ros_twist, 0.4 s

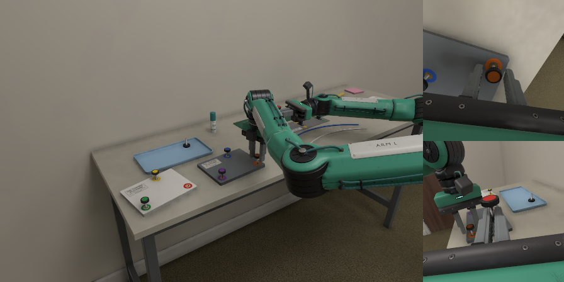R 750 244 147, 17 99 -1, 99 -17 0, 5. L 681 389 43, 0 -1 -100, -98 -19 0, 34. Camera -41 1001 590, 77 -45 -46, -52 -85 -3

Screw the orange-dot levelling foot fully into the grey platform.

right_twist: {linear: {x: 0.000, y: 0.000, z: 0.000}, angular: {x: 0.00, y: 0.00, z: 0.00}}
right_gripper: {position: 0.004}
left_twist: {linear: {x: -0.001, y: -0.001, z: -0.001}, angular: {x: 0.02, y: -0.01, z: 1.54}}
left_gripper: {position: 0.029}
